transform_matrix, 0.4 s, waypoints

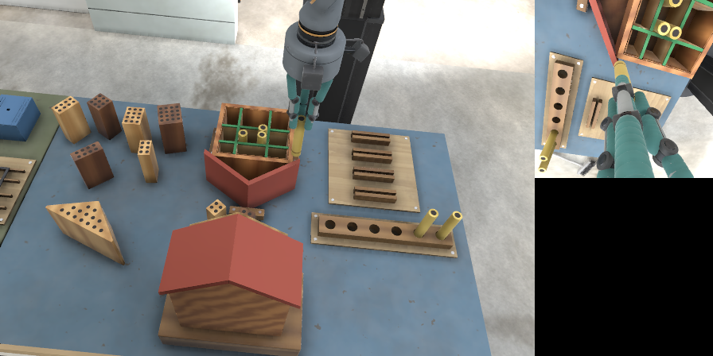R 577 -136 1034, 1 0 -100, -50 -86 0, 19. Base. Camera 1177 -196 1666, -58 0 -81, -8 100 6
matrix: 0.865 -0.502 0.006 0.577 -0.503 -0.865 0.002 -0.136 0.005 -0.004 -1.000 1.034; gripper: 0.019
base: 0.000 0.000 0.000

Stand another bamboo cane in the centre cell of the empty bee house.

matrix: 0.864 -0.504 -0.003 0.503 -0.504 -0.864 -0.012 -0.258 0.003 0.012 -1.000 1.026; gripper: 0.010
